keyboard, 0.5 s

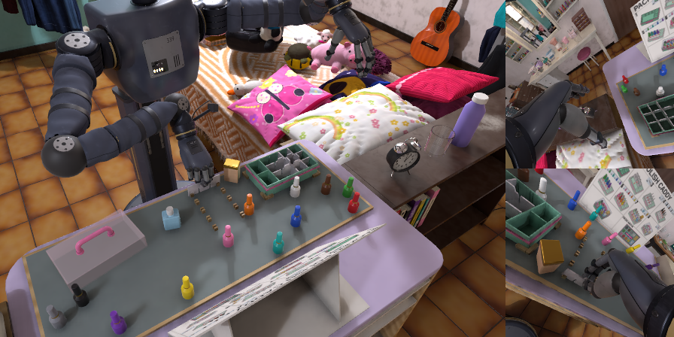R -121 776 780, 0 100 0, 54 0 -84, 0, tips 15 39 124, 24 53 125, 6 54 125, -10 41 65, -21 39 59. L 263 492 948, 0 100 0, -67 0 74, 96, tips 15 12 123, 21 -106 124, 4 -106 125, -13 -107 122, -28 -104 102. Base. Camera 831, 2 68 73, 100 -3 0

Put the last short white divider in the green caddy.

R> r45 q6 thumb 0 0 1 middle 0 -1 1 ring 0 0 -4 little 0 0 -3
